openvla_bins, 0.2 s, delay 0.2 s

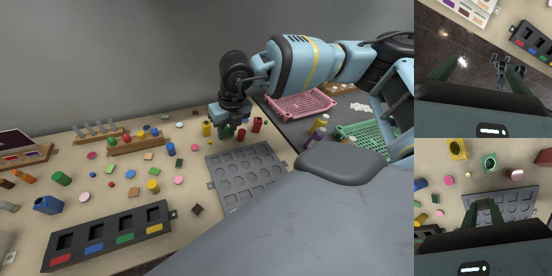R 61 -12 508, -1 64 77, 93 -29 25, 27. L -423 259 156, 0 64 77, 85 -41 34, 110. Base. Head -32 50. Camera 1263, 0 -64 -77

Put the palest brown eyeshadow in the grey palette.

121 143 133 128 131 132 58 128 128 128 128 128 128 255 128 128 128 128 128
